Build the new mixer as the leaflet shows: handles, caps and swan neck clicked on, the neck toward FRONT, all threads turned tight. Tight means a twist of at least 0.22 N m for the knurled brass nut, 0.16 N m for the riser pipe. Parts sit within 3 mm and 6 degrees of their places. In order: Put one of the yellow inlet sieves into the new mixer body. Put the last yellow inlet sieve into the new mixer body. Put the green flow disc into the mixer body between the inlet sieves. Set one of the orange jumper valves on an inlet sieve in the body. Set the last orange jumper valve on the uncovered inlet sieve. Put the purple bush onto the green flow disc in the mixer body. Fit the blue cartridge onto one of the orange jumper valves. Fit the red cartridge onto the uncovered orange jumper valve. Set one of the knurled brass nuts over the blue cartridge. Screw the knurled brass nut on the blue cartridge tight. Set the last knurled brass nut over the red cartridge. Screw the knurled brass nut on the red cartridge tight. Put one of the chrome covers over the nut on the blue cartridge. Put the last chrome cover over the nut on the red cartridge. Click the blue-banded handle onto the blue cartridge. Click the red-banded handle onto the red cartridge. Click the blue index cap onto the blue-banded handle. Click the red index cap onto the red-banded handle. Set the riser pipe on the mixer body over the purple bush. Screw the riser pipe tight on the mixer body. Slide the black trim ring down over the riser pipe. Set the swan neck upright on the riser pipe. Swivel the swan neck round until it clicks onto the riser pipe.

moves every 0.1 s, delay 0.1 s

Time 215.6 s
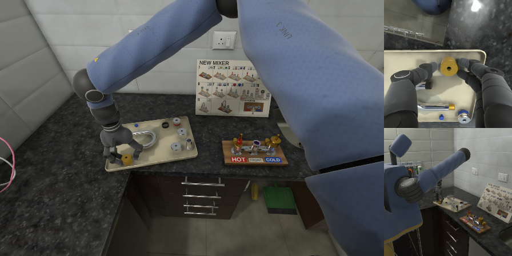C543 R428640356500600500401500485045t500465677i515533678m485533678e521500370 E494544

Rt500505500i500496500m500495500
Ri500495500
Rt500506500i500495500m500495500
Rt500506500i500495500m500495500
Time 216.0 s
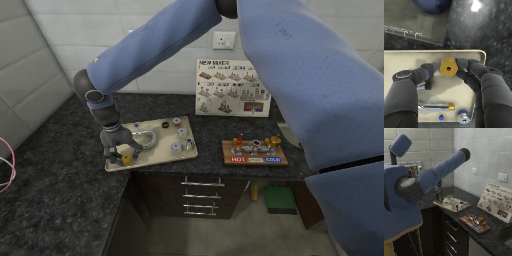C543 R428639356500600500401500485036t500470677i515529678m485529678e521500370 E494544

Rt500506500i500495500m500495500
Rt500501500i500495500m500499500
Rt500505498i500497499m500497499
Rt500512496i500492497m500491497
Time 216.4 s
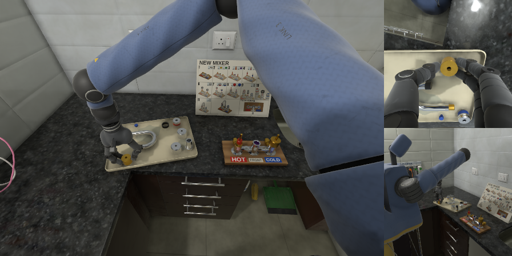C543 R428639356500600500401500485032t500472677i515527679m485527679e521500370 E494544

Rt500519493i500488495m500486495
Rt500517494i500488496m500487496
Rt500517494i500487496m500486496
Rt500517494
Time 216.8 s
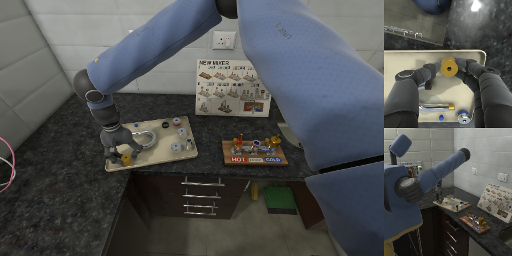C543 R428640356500600500401500485029t500474676i515526678m485526678e521500370 E494544

Rt500518494
Rm500485495
Rt500518493i500486496
R500498499t500519493
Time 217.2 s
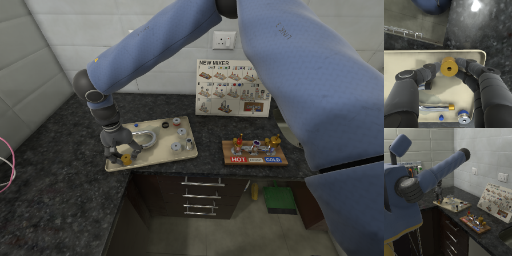C543 R428640356500600500401500485029t500474676i515526678m485526678e521500370 E494544

R500493499m500484495
R502487499500499500500
R508478499500494500500
R518472500500488500500
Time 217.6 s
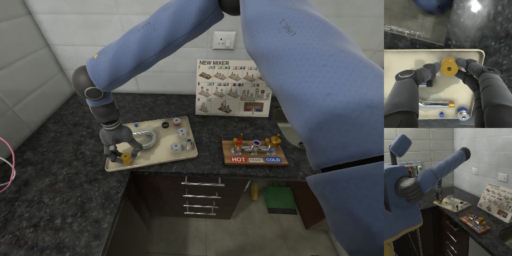C543 R429635356500600500402500481029t500474676i515526678m485526678e524496369 E494544

R533474500500477500500e532472495
R547479501500468500500e542471494
R557481502500462499500e549470492
R562481502499458499500e555471490
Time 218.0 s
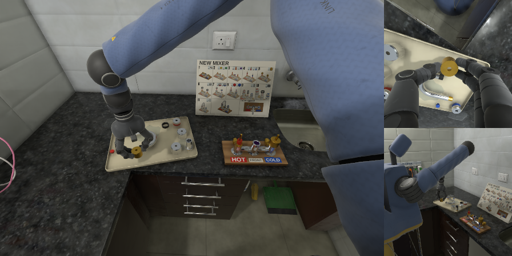C543 R448625357500600500419500441029t500474676i515526678m485526678e541483366 E494544

R564481502499456499500e557472487
R563481501500457500500e557474484
R562481501500458499500e556476482
R560482502500458499500e555479480
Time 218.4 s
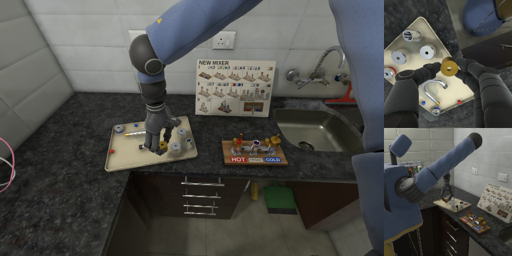C543 R475617358500600500471500404029t500474676i515526678m485526678e567471360 E494544

R558482502500459499500e554481478
R557482502499460499500e554483476
R556483502499461499500e552486474
R555484502500462499500e551488472
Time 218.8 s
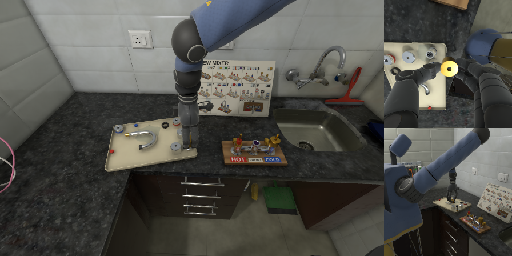C543 R500610360500600499531499405029t500474676i515526678m485526678e591463349 E494544

R554483501500463499500e550490471
R554483501500464499500e549492470
R553483502500464499500e548495469
R552484502500464499500e546497467
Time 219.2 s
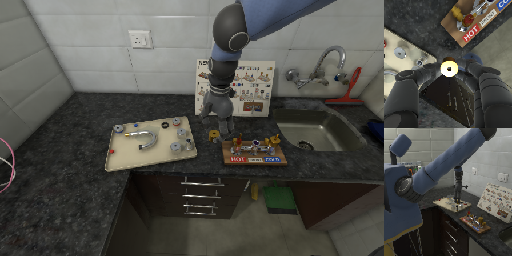C543 R524604361500600499576499435029t500474676i515526678m485526678e613460336 E494544

R550485502500465499500
R541490501500471499500e544515480
R531497501500479499500e541530494
R518506501499488499500e530535506
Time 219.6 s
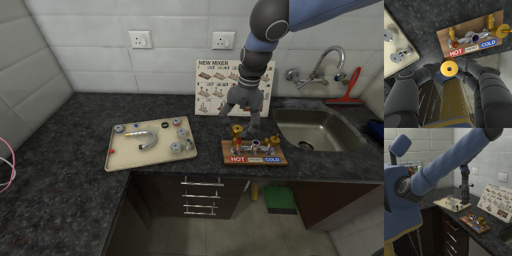C543 R542600362500600499596500474029t500474676i515526678m485526678e632466327 E494544

R508510501500494499500e519532511
R501508500e510524511
R499504498e507517507
R499501498500500499500e504510504
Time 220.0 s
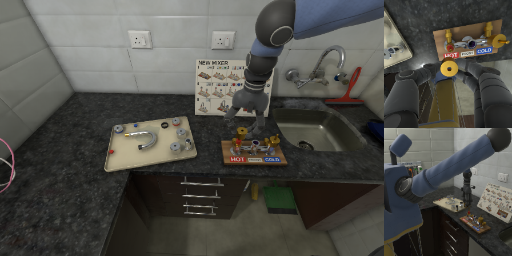C543 R544604362501600498598499479029t500474676i515526678m485526678e638476331 E494544

hold
hold
hold
hold
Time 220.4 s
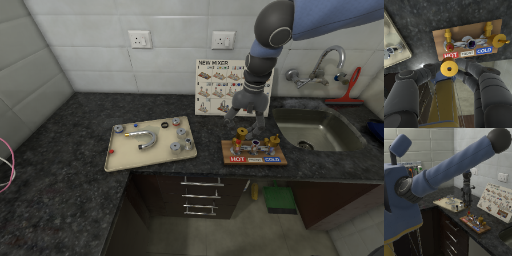C543 R544604362501600498598498479029t500474676i515526678m485526678e637476331 E494544

hold
R498498499
hold
hold
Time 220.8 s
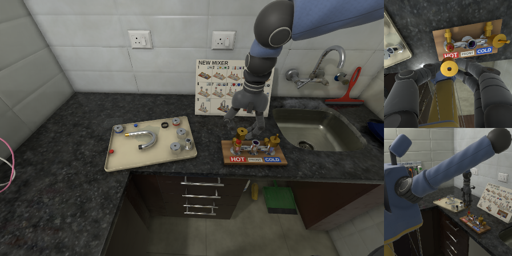C543 R544604362501600498598498479029t500474676i515526678m485526678e637476331 E494544

hold
hold
hold
hold
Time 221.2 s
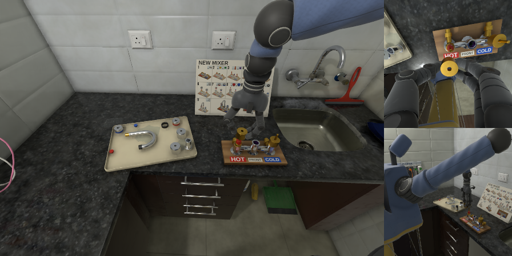C543 R544604362501600498598498479029t500474676i515526678m485526678e637476331 E494544

R501500503e506509502
R502502508501500500500e509516504
R504505512e510521506
R505506514502500500500e507519506
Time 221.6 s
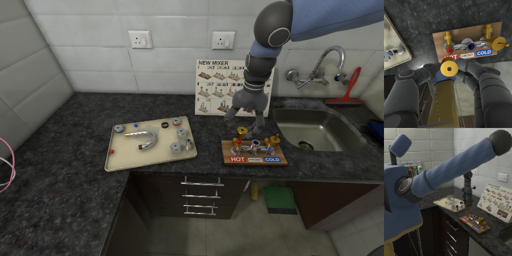C543 R545606366501600499598499479029t500474676i515526678m485526678e639481333 E494544

R504509512e505513505
R501512506
R500514502
R499514500
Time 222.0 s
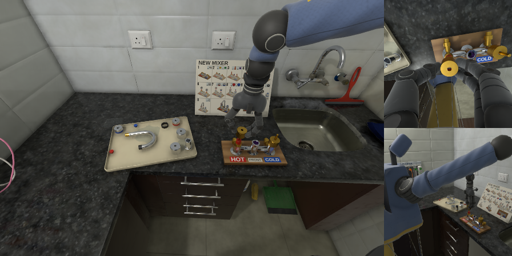C543 R546611370501600500598499479029t500474676i515526678m485526678e640484335 E494544

R499511499
R499507499
R499505499
R499504498
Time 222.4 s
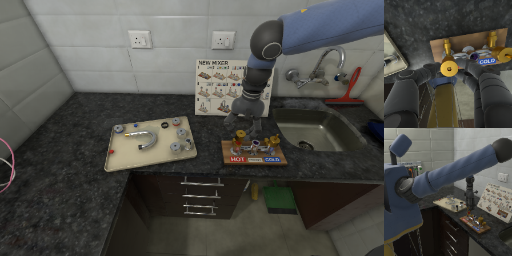C543 R546616370501600500598499479029t500474676i515526678m485526678e640488337 E494544

hold
hold
R499499499
hold
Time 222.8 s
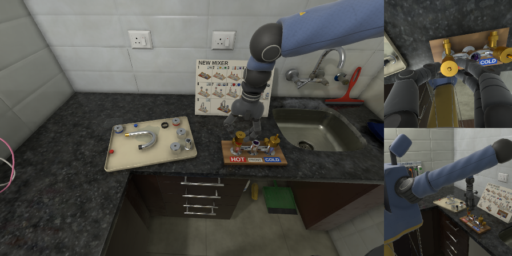C543 R546617370501600500598499479029t500474676i515526678m485526678e640489338 E494544

hold
R499501499t500516494i500487496m500486496
R500505498t500515495
R500509498i500488496m500487496
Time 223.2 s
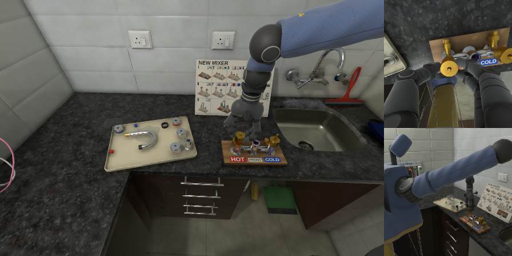C543 R546618370501600500598499479029t500474676i515526678m485526678e640489338 E494544

R499510498t500514495
R499509498m500488496
R499507499500503500500i500489497e505515504
R499504499500514500500e508521504
